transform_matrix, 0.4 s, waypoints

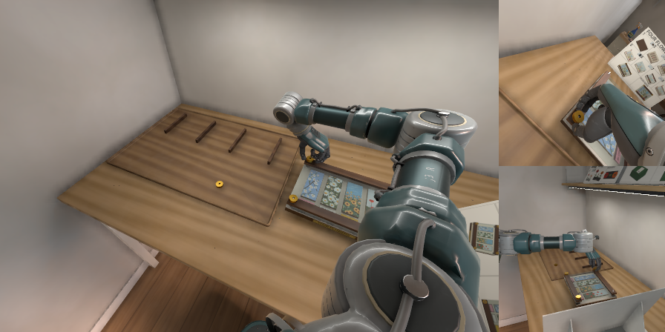R 382 -540 67, 0 -1 -100, -74 -67 0, 31, tips 15 24 124, 24 69 125, 6 70 125, -10 41 64, -22 39 59. Base. Head -38 46. Camera 116 -55 556, 55 -42 -72, -61 -79 0
matrix: 0.668 -0.744 0.002 0.382 -0.744 -0.668 -0.007 -0.540 0.007 0.004 -1.000 0.067; gripper: 0.031; thumb: 0.015 0.024 0.124; index: 0.024 0.069 0.125; middle: 0.006 0.070 0.125; ring: -0.010 0.041 0.064; little: -0.022 0.039 0.059
base: 0.000 0.000 0.000
head: -0.662 0.804

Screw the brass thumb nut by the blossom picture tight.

matrix: 0.934 -0.358 0.002 0.382 -0.358 -0.934 -0.004 -0.542 0.004 0.003 -1.000 0.067; ring: -0.010 0.040 0.066; little: -0.021 0.039 0.059
